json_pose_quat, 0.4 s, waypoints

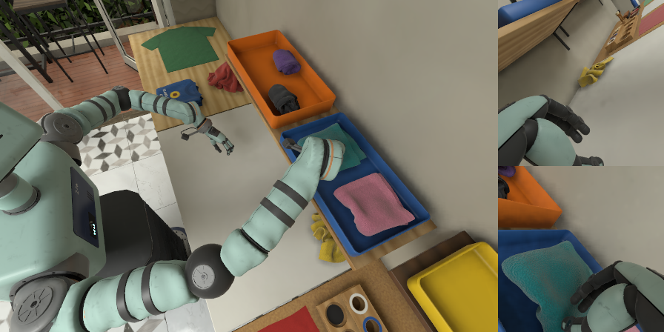R 728 -137 1164, 9 12 -99, 96 26 12, 16, tips 12 26 105, 18 54 106, 3 54 105. L 529 171 902, 13 -24 -96, -69 68 -26, 29, tips 12 -19 104, 18 -60 106, 3 -60 105. Base. Camera 405 -358 1696, 21 46 -86, 92 -39 1
{"right": {"position": [0.728, -0.137, 1.164], "rotation": [0.003, -0.603, -0.794, -0.075], "gripper": 0.016, "thumb": [0.012, 0.026, 0.105], "index": [0.018, 0.054, 0.106], "middle": [0.003, 0.054, 0.105]}, "left": {"position": [0.529, 0.171, 0.902], "rotation": [0.014, -0.377, 0.916, -0.138], "gripper": 0.029, "thumb": [0.012, -0.019, 0.104], "index": [0.018, -0.060, 0.106], "middle": [0.003, -0.060, 0.105]}, "base": [0.000, 0.000, 0.000]}

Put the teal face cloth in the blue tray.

{"right": {"position": [0.731, -0.137, 1.143], "rotation": [0.008, -0.604, -0.794, -0.065], "gripper": 0.017, "thumb": [0.012, 0.025, 0.105]}, "left": {"position": [0.529, 0.172, 0.901]}}
